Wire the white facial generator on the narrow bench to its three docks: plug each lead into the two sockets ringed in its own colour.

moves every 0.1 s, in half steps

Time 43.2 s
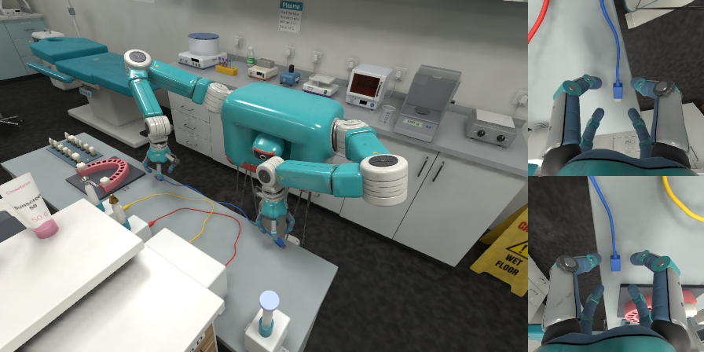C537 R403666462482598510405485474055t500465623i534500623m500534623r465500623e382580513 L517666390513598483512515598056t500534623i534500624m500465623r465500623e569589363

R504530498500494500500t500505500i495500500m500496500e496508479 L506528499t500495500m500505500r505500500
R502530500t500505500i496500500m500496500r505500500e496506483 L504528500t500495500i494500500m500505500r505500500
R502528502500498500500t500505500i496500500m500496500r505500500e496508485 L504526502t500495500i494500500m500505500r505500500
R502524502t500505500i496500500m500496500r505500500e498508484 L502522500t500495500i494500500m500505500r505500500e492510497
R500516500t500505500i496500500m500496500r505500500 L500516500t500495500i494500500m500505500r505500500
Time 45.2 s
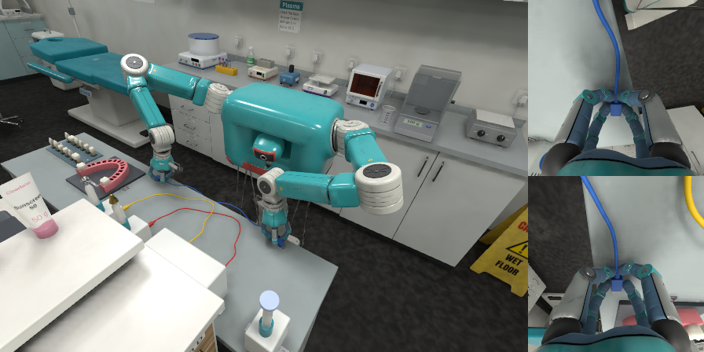C537 R404675462482598509406485470018t500491622i513500622m500523623r480500623e381582508 L518675390513598484511514598014t500510621i509500621m500482622r482500622e567594362

R500496502t500509495i485500492m500481492r518500492 L502496498i481500488r521500488
R505482494t500513492i480500488m500477488r522500488 L503486494500502500500
R523468472500496500500t500510494i484500491m500482491r517500491 L504470486500510500500t500491496i484500491m500518491r518500491
R543460452500488500500t500508496i488500494m500486494r513500494 L509458477498518500500t500493497i487500493m500515493r515500493
R560468430500472500500 L510464461498528500500
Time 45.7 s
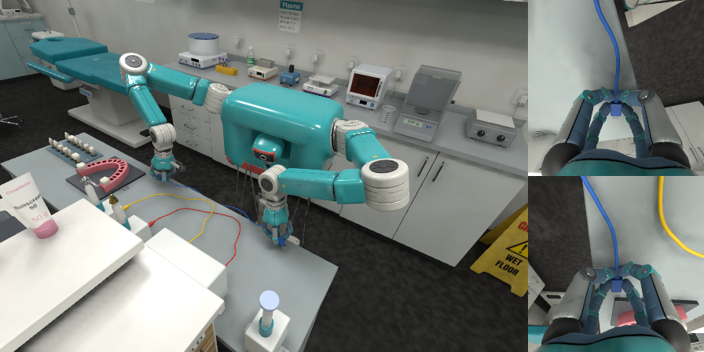C537 R409670456481598509407485467014t500492621i512500621m500519622r484500622e382580502 L519670387512598483518515597015t500511621i509500622m500482622r482500622e571591363

R572478415500456500500 L511474451500538502500
R578484410500446500500i487500493m500485493r514500493e535486383 L512484447500544502500i486500492m500516493
R580488410500440500500e542490388 L514490449498546500500
R578492412500438500500e547496399 L513492453498544500500
R574496414500438500500e548502411 L511494453500544500500
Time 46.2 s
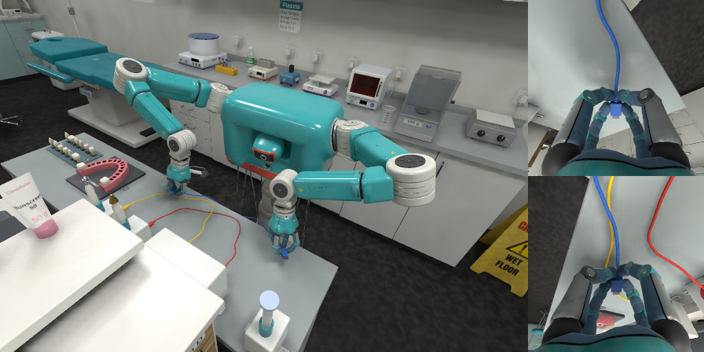C537 R427666434479598501431485430014t500492622i512500622m500519622r484500622e392577472 L521666374505598480551515585015t500511622i509500622m500482623r482500622e584588363

R574496414498438500500e549506421 L511496453500544500500
R574496414498438500500e550510427 L511496453498544500500
R574496412500438500500e554512431 L509498453498546502500
R574498410500438498500e555520436 L509498451498546502500
R573498407500440498500e557520442 L510498449498544500500
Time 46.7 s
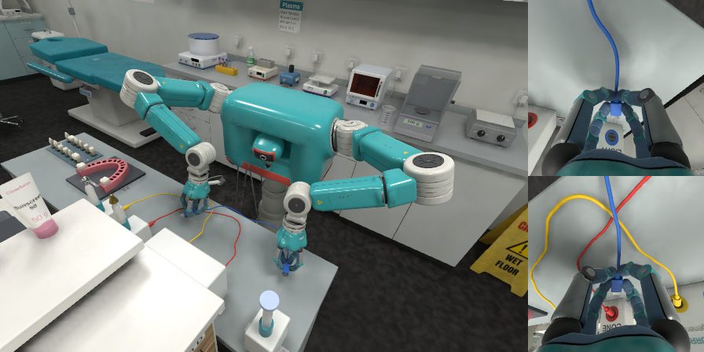C537 R450666407483598488487486402014t500492622i512500622m500519622r484500622e407580452 L524666359495598479583515553015t500511622i509500622m500482623r482500622e595588365

R571498407500444500500 L508498447500544500500
R571498405500456500500t500509495i486500492m500484493r515500493 L506498442500544500500
R567498405498470500500t500508495i487500493m500485493r514500493 L505498436498540500500
R550498413498484500500t500509495i486500492m500484493r515500493 L499498439498524500500e494504497
R532498427t500510494i484500491m500482491r517500491 L492498449e487504494
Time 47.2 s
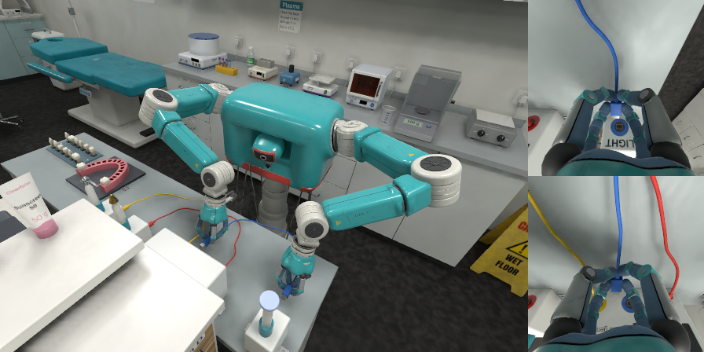C537 R468666381488598483522486404014t500492622i512500622m500519622r484500622e425588437 L525667343489598483597514522015t500511622i509500622m500482623r482500622e598589366

R514498449t500509495i486500492m500484493r515500493 L490496465500502502500e483506494
R501498470t500508495i487500493m500485493r514500493 L492498479e488502497
R496498485 L495496491498500500500e494498499
R496496496
hold
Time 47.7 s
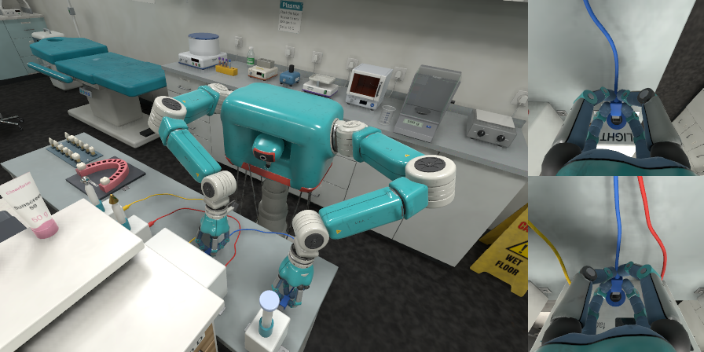C537 R469667372488598482523485404014t500492622i512500622m500519622r484500622e431592434 L523667337489598482597515521015t500511622i509500622m500482623r482500622e596590365

hold
hold
R494496495504496496500 L497498494504498498500
R489496491509494493500 L493500487508496497500
R489498489509496495500 L492500485506496497500
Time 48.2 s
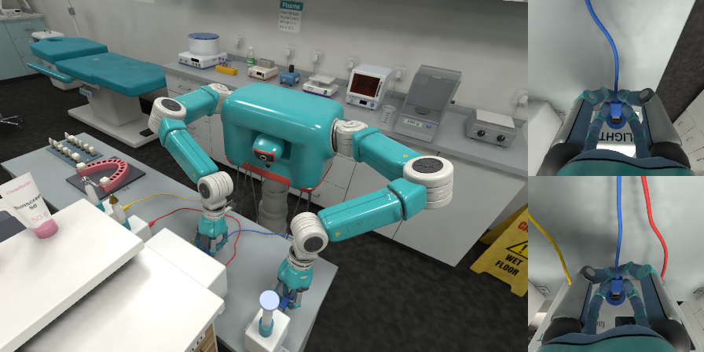C537 R468666371491599485525488404014t500492622i512500622m500519622r484500622e430593434 L523667336490598485597513523015t500511622i509500622m500482623r482500622e594590364

R491498489 L491498487
R493496491 L493496489500500500500
R495496491 L495496491
R495498491 L493498491
R495498491 L493496489t500491495i485500491m500517491r517500492
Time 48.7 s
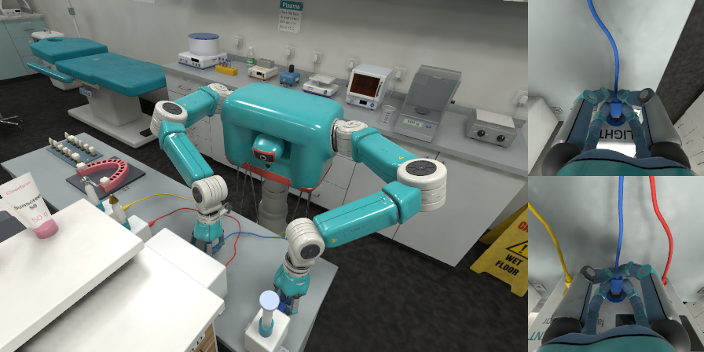C537 R466666368492599487525489404013t500492621i512500622m500519622r484500622e431595434 L521667333491599486597512523015t500511622i509500622m500483623r482500622e591592364

R493496491498500500500t500510494i484500491m500483491r516500491 L495496491t500490494i483500489m500519490r519500490
R495496493t500511493i482500489m500481490r518500490 Lt500488493i481500488m500521488r521500489
Rt500513492i480500488m500479489r520500489 Li480500487m500522488r522500488
Lt500488493
R495496493
R491498489 L493498489
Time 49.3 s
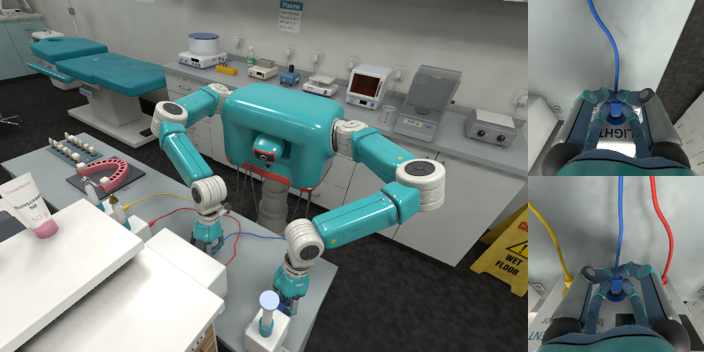C537 R466666368492599487525489404013t500493621i512500622m500519622r484500622e431596434 L521667332492599486597512523014t500511621i509500622m500483623r482500622e590592363

R488498483498500502500 L490498485498500502500
R486496478496500502500 L488498483494500503500
R486496478494500503500 L488496481491500505500
L488496481
R486496480
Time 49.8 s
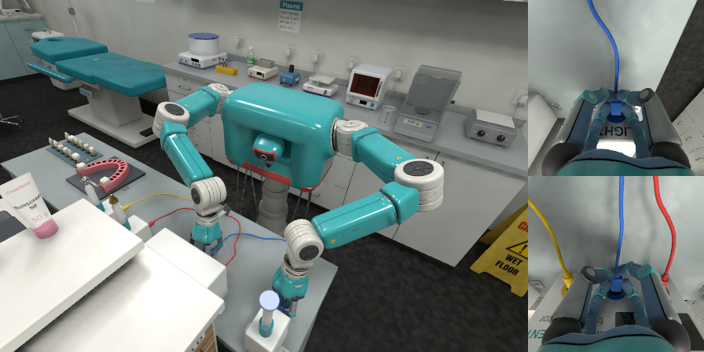C537 R465666367491599486526489404012t500493621i512500622m500519622r484500622e432596433 L520667331490598484596513523014t500511621i509500622m500483623r482500623e589592363

L490496485498500504500
hold
hold
R483498476492500503500
R481498470489500505500
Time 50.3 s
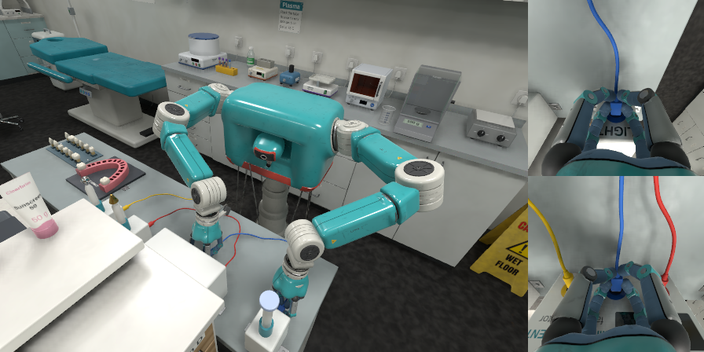C537 R465667367491598485526488404012t500493621i512500622m500519622r484500622e432596433 L520667331490598484596514523014t500511621i509500622m500483623r482500623e590592363

hold
R485496476
hold
hold
R491496489t500509494i484500490m500482491r517500490e498488502 L495496493t500491495i484500490m500519490r519500490
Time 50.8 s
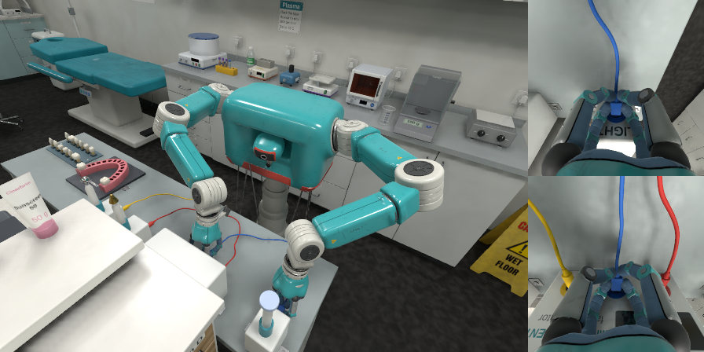C537 R464667366489598483526487404012t500493621i512500622m500519622r484500622e432596433 L520667331490598484596514523014t500511621i509500622m500483623r482500623e590592363

R498494500t500495499i499500497m500495496r504500496 L500496500t500504499i500500497m500505496r505500496
R503492506t500478502i516500501m500510500r487500500 L503494506t500519501i519500501m500488500r489500500
R505488511t500475502i522500502m500516501r482500501 L507490511t500523502i525500502m500483501r483500501
R507474513t500476502i524500502m500517501r480500501 L510476515t500521502i527500502m500481501r482500501
R508462517t500488500i514500501m500512501r487500501 L512462515t500511501i515500501m500488501r488500501
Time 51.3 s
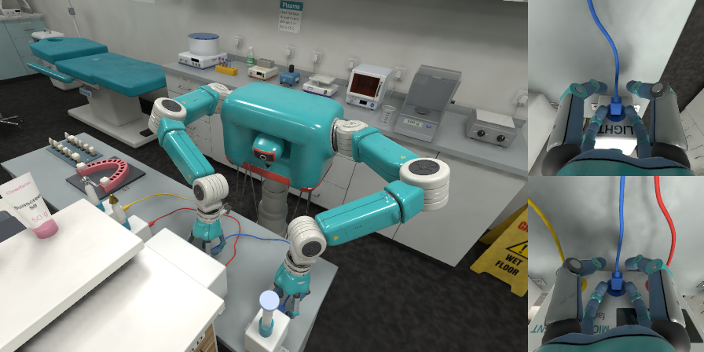C537 R465664367489598482526485405047t500470623i529500623m500531623r470500623e431592434 L521665333489598483596515523048t500531623i529500623m500470623r469500623e593590364

R511448527i506500500m500505500r495500500 L520446520t500504500i506500500m500495500r495500500
R514436542i501500500m500501500 L531434530
R518430560m500499500e479438526 L546428541r501500500
R520432571 L557432549
R518444570500500502500 L555444544
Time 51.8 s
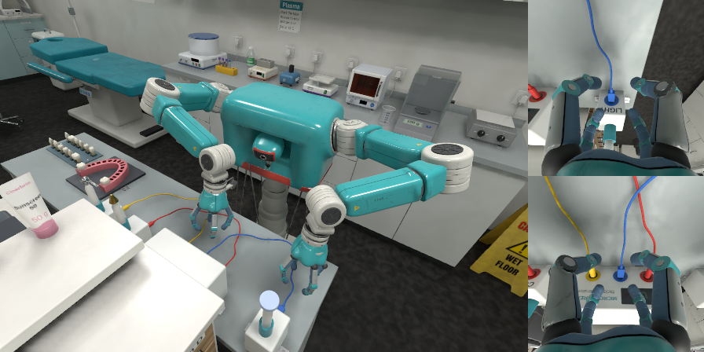C537 R469648380489598481526485405057t500465623i535500623m500535623r465500623e425579440 L531649341488598482596515523057t500535623i535500623m500465623r465500623e606582370

R513458562 L548456537
R509470545t500501500 L537470528500502498500
R507480531 L526480519
R504490517 L513488509
L504494504
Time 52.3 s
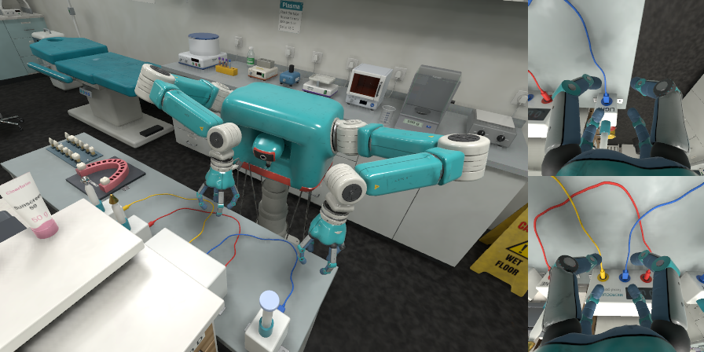C537 R471641391489598481526485405056t500466623i535500623m500535623r465500623e422572445 L539641348489598483596515522057t500535623i535500623m500465623r465500623e615580376

hold
hold
hold
hold
hold
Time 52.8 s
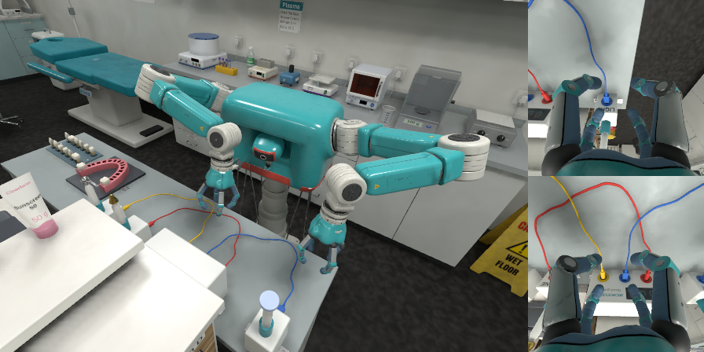C537 R471641391489598482526485405056t500466623i535500623m500535623r465500623e422572445 L539641348489598483596515522057t500535623i535500623m500465623r465500623e615580376

hold
hold
hold
hold
hold
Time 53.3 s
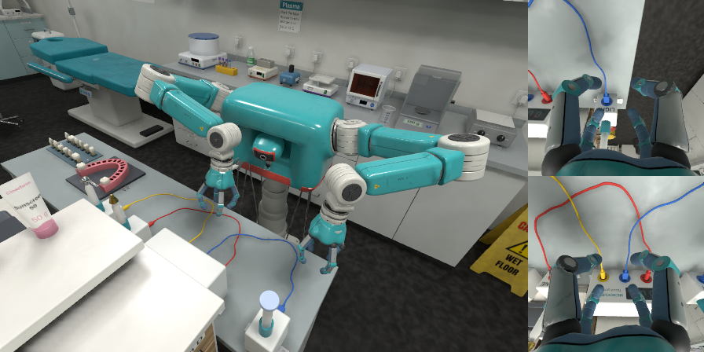C537 R471641391489598482526485405056t500466623i535500623m500535623r465500623e422572445 L539641348489598483596515522057t500535623i535500623m500465623r465500623e615580376

done
